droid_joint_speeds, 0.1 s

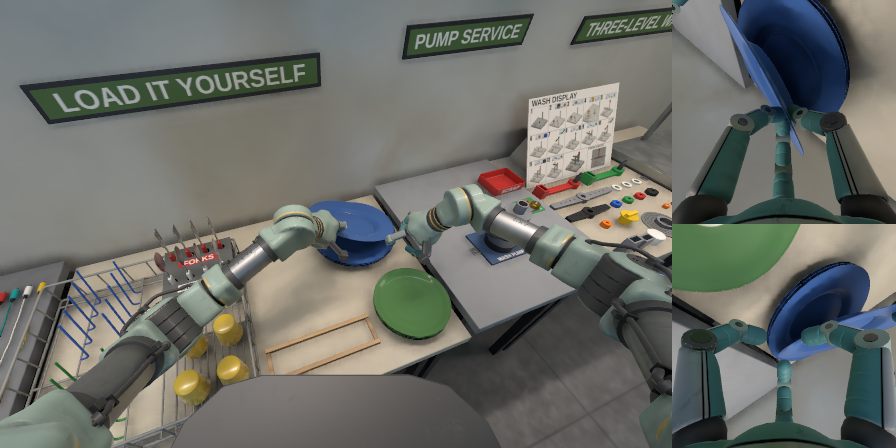R joints 61 37 -74 77 -120 62 147, 628 -179 864, 32 39 -86, 55 66 50, 43, tips 0 -29 133, 25 15 132, -25 15 133. L joints 43 14 -51 87 45 -73 50, 645 2 893, 63 -34 -70, -66 24 -71, 0, tips 0 11 146, 5 -2 145, -4 -4 146. Torso joints 437. Base. Head 0 46. Camera 109 -1 1473, 69 0 -72, 0 -100 0

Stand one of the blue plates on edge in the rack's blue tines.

[0.00, 0.00, 0.00, 0.01, 0.00, 0.00, 0.01, 0.70, 0.000, 0.000, 0.000, 0.000, 0.000, 0.000, 0.000, 0.000, 0.000, 0.55, -0.13, -0.05, -0.09, 0.79, -0.97, 0.33, 0.72, 0.000, 0.000, 0.000, 0.000, 0.000, 0.000, 0.000, 0.000, 0.000, -0.002, 0.000, 0.000, 0.00, 0.00, 0.00]
